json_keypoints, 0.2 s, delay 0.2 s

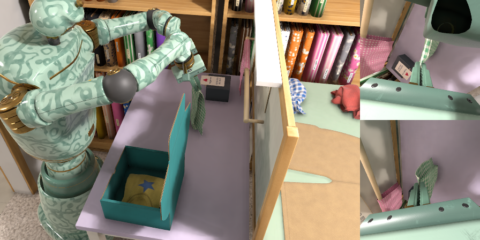R 568 113 242, 34 20 -92, -85 -35 -39, 3. L 528 209 247, 39 8 -92, -85 -35 -39, 4. Base. Camera 663 -865 944, -12 74 -66, 99 16 0
{"right": {"points": [527.8, 88.2, 352.8, 578.4, 116.7, 247.1, 558.4, 108.5, 237.9]}, "left": {"points": [481.4, 199.7, 357.2, 517.8, 205.1, 242.4, 538.0, 213.4, 251.6]}, "base": [0.0, 0.0, 0.000]}

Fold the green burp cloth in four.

{"right": {"points": [519.9, 84.7, 325.0, 569.2, 111.6, 218.2, 547.0, 102.6, 208.8]}, "left": {"points": [473.1, 197.0, 328.9, 508.2, 201.4, 213.8, 526.4, 208.9, 221.5]}, "base": [-0.1, 0.0, 0.000]}
